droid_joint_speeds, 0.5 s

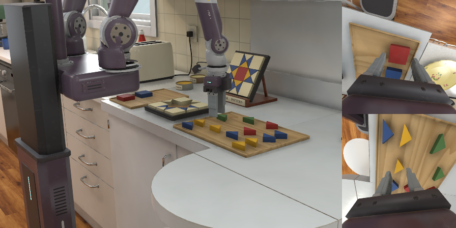R joints 20 20 40 105 3 15 46, 353 -295 76, 0 1 -100, 93 36 0, 40. L joints 24 26 35 109 3 10 -24, 343 310 59, 1 0 -100, -5 100 -1, 70. Torso joints 841. Base. Camera -618 -1460 499, 54 80 -27, 82 -57 -4

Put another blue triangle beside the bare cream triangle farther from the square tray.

[0.40, 0.24, -0.07, -0.27, 0.04, 0.10, 0.18, 0.57, 0.00, 0.00, 0.00, 0.00, 0.00, 0.00, 0.00, 0.25, 0.000, 0.000, 0.000, 0.000]
